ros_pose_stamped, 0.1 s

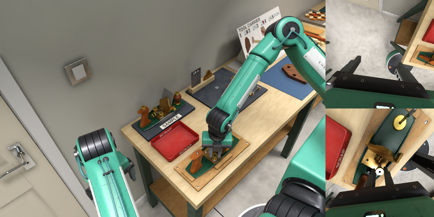R 409 115 60, 0 1 -100, -78 -63 -1, 23. L 463 528 259, 0 0 -100, 0 -100 0, 110. Base. Camera 90 627 894, 56 -46 -69, -69 -72 -9
right_pose: {position: {x: 0.4093, y: 0.1148, z: 0.0604}, orientation: {x: -0.903, y: 0.430, z: 0.000, w: 0.003}}
right_gripper: {position: 0.0230}
left_pose: {position: {x: 0.4631, y: 0.5281, z: 0.2595}, orientation: {x: 1.000, y: 0.000, z: -0.001, w: 0.001}}
left_gripper: {position: 0.1100}
base: {forward: 0.0000, left: 0.0000, turn_left: 0.000}

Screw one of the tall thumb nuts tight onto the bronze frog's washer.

right_pose: {position: {x: 0.4090, y: 0.1160, z: 0.0626}, orientation: {x: -0.893, y: 0.451, z: 0.000, w: 0.002}}
right_gripper: {position: 0.0380}
left_pose: {position: {x: 0.4631, y: 0.5280, z: 0.2594}, orientation: {x: 1.000, y: 0.000, z: -0.001, w: 0.000}}
base: {forward: -0.0002, left: 0.0001, turn_left: 0.000}
